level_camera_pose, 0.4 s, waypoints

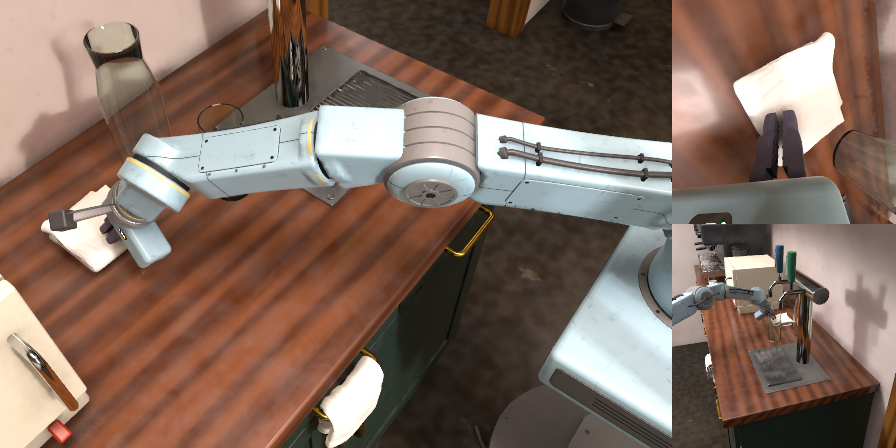R -323 713 562, -58 79 17, -53 -53 66, 6. Base. Camera 1652, 0 78 63, 100 0 0
R419678391442579517447447566006 B500500500

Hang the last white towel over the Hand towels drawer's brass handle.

R419682390442579517447447566008
